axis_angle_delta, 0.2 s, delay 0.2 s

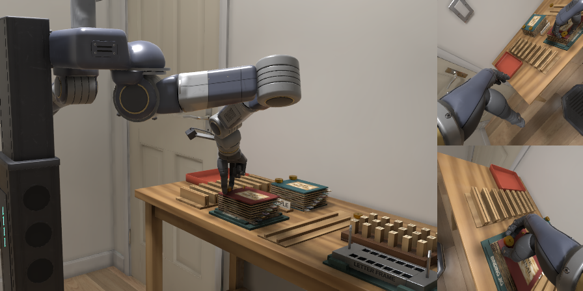R 421 -74 73, 0 -1 -100, 73 68 -1, 27, tips 16 25 125, 23 67 125, 6 68 125, -10 42 60, -22 40 54. L 306 276 259, -12 0 -99, -96 24 12, 96, tips 15 12 123, 21 -106 124, 4 -106 125, -13 -107 122, -28 -104 102. Base. Camera -396 -1170 443, 57 80 -18, 81 -58 2

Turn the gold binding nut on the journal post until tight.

right position: 0.2 0.0 0.0; rotation: 0.01 0.00 1.00 22.7; gripper: 2.7; thumb: -0.1 0.0 0.0; index: 0.0 0.0 0.0; middle: 0.0 0.0 0.0; ring: 0.0 0.0 0.2; little: 0.1 0.0 0.3
left position: 0.0 0.1 0.0
base: 0.0 0.0 0.0
